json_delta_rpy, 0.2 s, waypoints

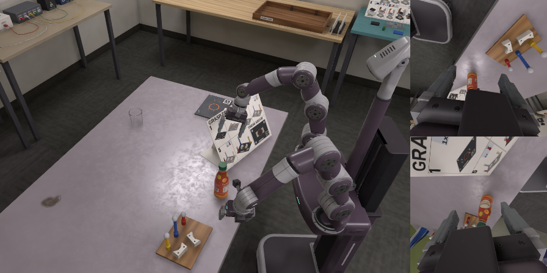R 442 -257 274, 26 21 -94, -96 0 -26, 94. L 440 207 245, 14 -31 -94, 99 5 13, 94. Base. Camera 548 969 1341, 1 -74 -67, -100 -2 1

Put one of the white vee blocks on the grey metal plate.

{"right": {"position": {"x": 0.1, "y": 1.3, "z": 0.3}, "rotation": {"roll": -0.1, "pitch": 0.0, "yaw": 0.0}}, "left": {"position": {"x": 0.0, "y": 0.5, "z": -0.2}, "rotation": {"roll": -0.1, "pitch": 0.0, "yaw": 0.0}}, "base": {"forward": 52.7, "left": -14.1, "turn_left": 6.5}}
